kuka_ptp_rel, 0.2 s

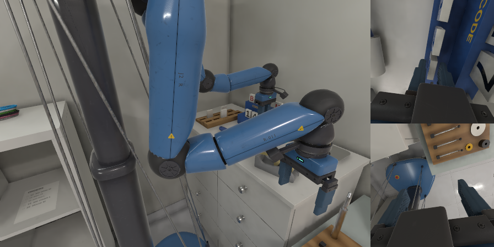R joints 18 -17 129 0 -112 -18, 305 -290 132, 0 0 -100, 0 -100 0, 94. L joints -4 27 70 -3 -97 101, 596 191 100, 0 5 -100, 99 12 0, 25. Torso joints 845. Base. Camera -62 -545 512, 28 86 -42, 94 -34 -7

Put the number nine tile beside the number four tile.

R: PTP_REL {A1 0.03, A2 -0.06, A3 0.06, A4 0.01, A5 0.02, A6 -0.03}
L: PTP_REL {A1 0.13, A2 -0.78, A3 5.66, A4 -0.05, A5 -4.85, A6 -0.39}
